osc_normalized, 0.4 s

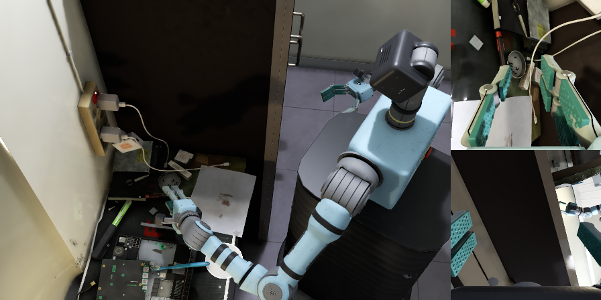R 299 -325 677, 44 88 -19, -82 48 32, 120. L 495 330 800, 76 -41 -51, 24 -55 80, 37. Camera -108 881 2258, 32 -45 -83, -82 -57 -2

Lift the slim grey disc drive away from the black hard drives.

[0.000, 0.000, 0.000, 0.000, 0.000, 0.000, -1.00, 0.235, -0.070, -0.052, -0.358, -0.121, 0.219, 0.39]
